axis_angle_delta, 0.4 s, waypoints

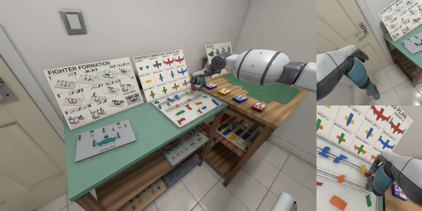R 728 -690 49, 0 -1 -100, 100 -9 1, 0, tips 24 44 133, 27 75 135, 9 55 80. L 541 345 244, 0 0 -100, -100 0 0, 119, tips 22 14 152, 30 -130 154, 6 -130 154. Base. Head -34 36. Camera 249 -49 451, 68 -45 -58, -55 -83 0

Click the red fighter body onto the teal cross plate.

right position: -0.9 9.2 2.5; rotation: -0.01 0.03 -1.00 10.6; gripper: 0.0; thumb: 0.1 0.5 -0.2; index: 0.1 -0.4 -0.2; middle: 0.0 0.0 -0.1
left position: 0.0 0.0 0.0
base: 0.0 0.0 0.0
head: 0.1 0.0
